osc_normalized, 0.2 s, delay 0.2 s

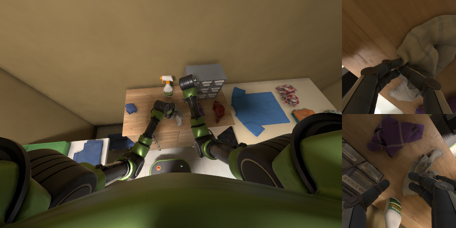R 572 -168 323, 0 0 -100, -80 60 0, 36, tips 0 -27 145, 12 26 146, -12 26 146. L 500 -25 203, 0 0 -100, 72 -70 0, 0, tips 0 7 145, 12 -5 147, -12 -4 147. Base. Camera 97 -5 1015, 45 -4 -89, -8 -100 0

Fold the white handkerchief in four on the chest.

[0.000, 0.000, 0.000, 0.000, 0.000, 0.000, 0.43, 0.000, 0.000, 0.000, 0.000, 0.000, 0.000, 0.000, 0.000, 0.000, -0.006, 0.085, 0.013, 0.001, -0.005, -0.027, 1.00, 0.000, 0.000, 0.000, 0.000, 0.000, 0.000, 0.000, 0.000, 0.000, 0.000, 0.000, 0.000]
